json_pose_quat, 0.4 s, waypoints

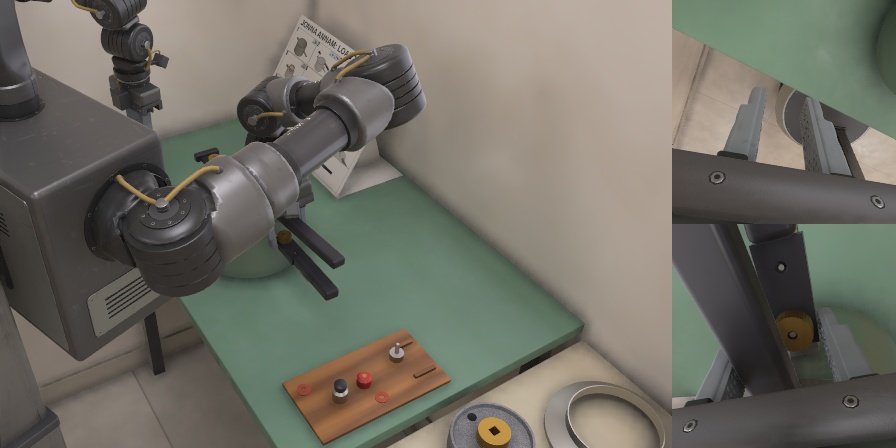R 454 -89 125, 12 -4 -99, -94 32 -13, 52. L 439 299 198, 0 0 -100, -7 -100 0, 28. Base. Camera -327 -790 988, 63 47 -62, 62 -78 3
{"right": {"position": [0.454, -0.089, 0.125], "rotation": [0.038, -0.580, 0.812, -0.052], "gripper": 0.052}, "left": {"position": [0.439, 0.299, 0.198], "rotation": [0.002, -0.999, 0.035, 0.002], "gripper": 0.028}, "base": [0.000, 0.000, 0.000]}

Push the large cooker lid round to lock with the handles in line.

{"right": {"position": [0.447, -0.086, 0.126], "rotation": [0.053, -0.580, 0.809, -0.077], "gripper": 0.041}, "left": {"position": [0.439, 0.300, 0.197]}}
